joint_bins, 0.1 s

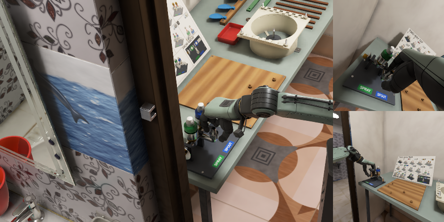R joints -94 -12 116 -29 -64 37, 126 444 87, 11 17 -98, 49 85 20, 21, tips 19 28 149, 20 84 150, 8 52 89, -13 48 80. Torso joints 789. Camera -1084 283 1347, 71 18 -68, 15 -98 -10

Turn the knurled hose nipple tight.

139 127 129 153 136 96 47 128 128 128 128 128 128 128 128 128 128 128 128 128
